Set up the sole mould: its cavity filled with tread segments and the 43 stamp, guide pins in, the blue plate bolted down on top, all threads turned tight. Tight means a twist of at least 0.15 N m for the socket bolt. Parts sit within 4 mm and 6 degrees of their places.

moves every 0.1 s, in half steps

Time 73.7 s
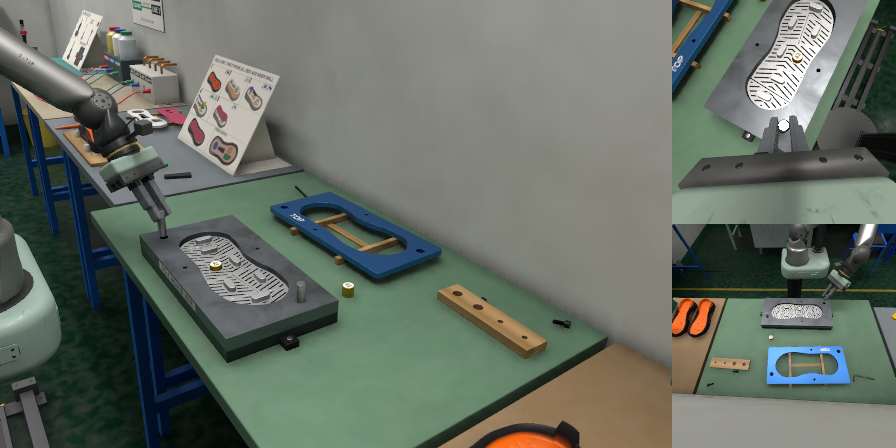C525 R420615498552582478460500408015e324515477

R500502506
R500506510
R500510508
R500514502
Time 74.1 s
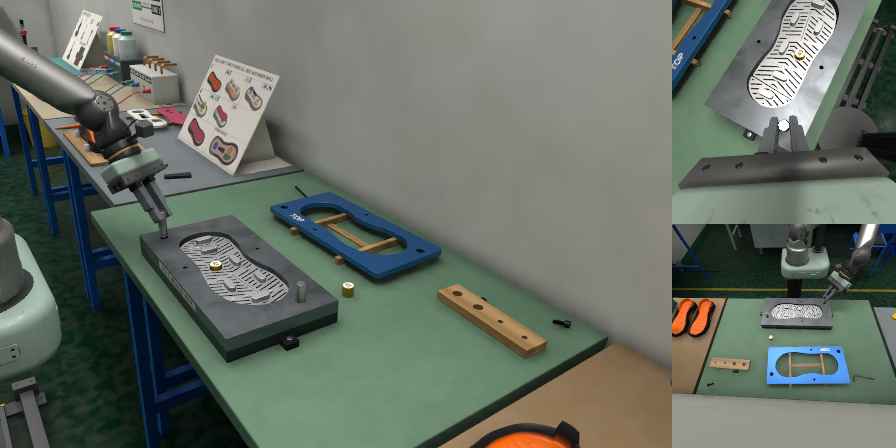C525 R420617499552582478460500408015e324516478

R502516500
R500518500
R500518500
R500516500
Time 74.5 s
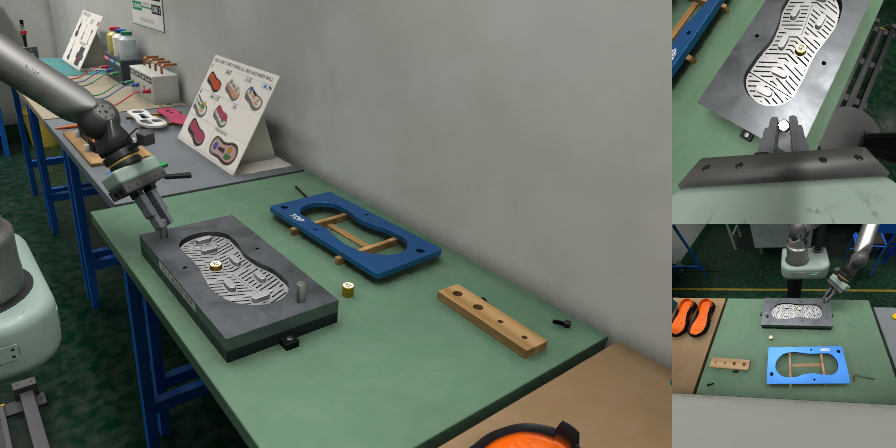C525 R421621499552582477460500408015e325518480

R500512500
R500508500
R500504500
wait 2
R500502500500500500515
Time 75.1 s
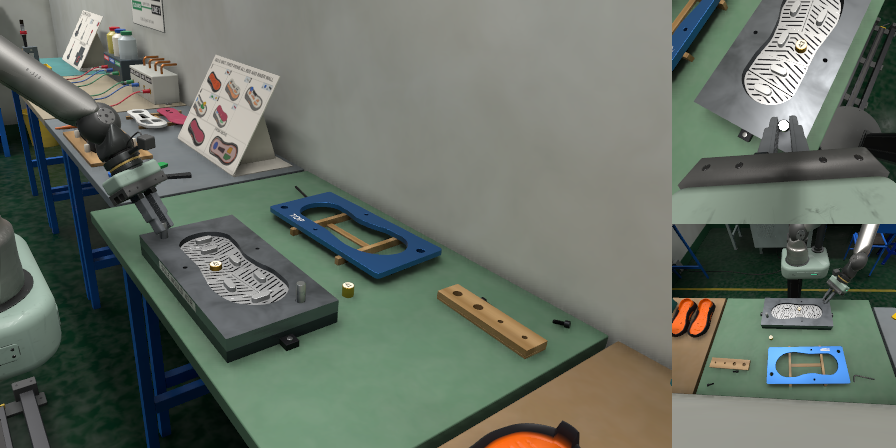C525 R421622499552582477460500408015e325519481

hold
hold
hold
R504492502500500502500
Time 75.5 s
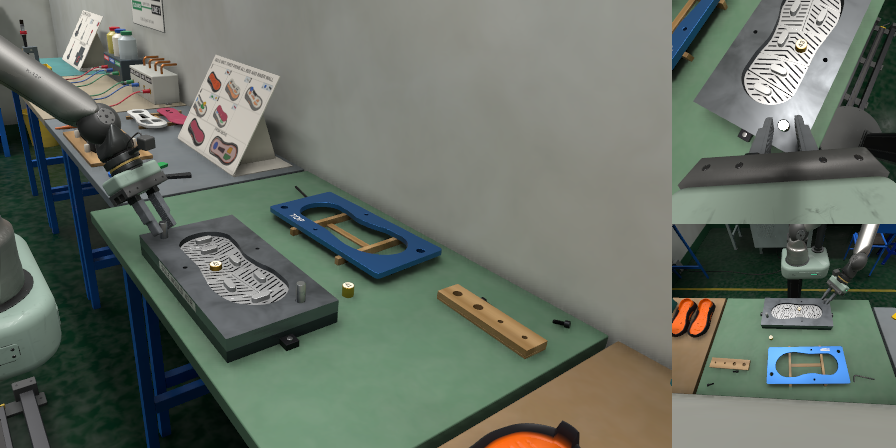C525 R420623499552582477460500408030e325519481

R512480504500502502500
R538468511504506506500
R572456521506512512500
R601460530508516518530
